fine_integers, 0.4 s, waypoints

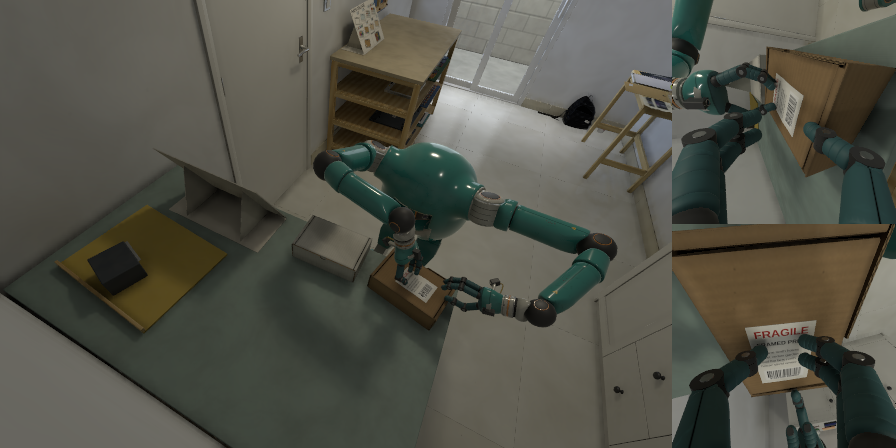R 445 124 943, -5 33 -94, -99 10 9, 33, tips 0 -27 146, 12 24 147, -12 23 146. L 442 249 963, 9 -91 -40, -3 40 -92, 46, tips 0 30 145, 12 -32 146, -12 -32 146. Base. Camera 1058 184 1794, -57 -33 -75, -56 82 7
44515,12400,94320,-19457,21782,4236,3312,0,-2676,14577,1151,2364,14663,-1151,2329,14642,44249,24906,96251,-1148,25825,-16901,4563,0,3035,14458,1152,-3228,14607,-1151,-3248,14638,0,0,0

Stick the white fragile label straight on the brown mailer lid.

44796,15707,93818,-19514,21813,4326,3846,0,-3142,14656,1151,2322,14622,-1152,2362,14650,44277,24935,95898,-1163,25883,-16887,5245,0,3699,14551,1151,-3267,14613,-1152,-3258,14645,-7,-11,1
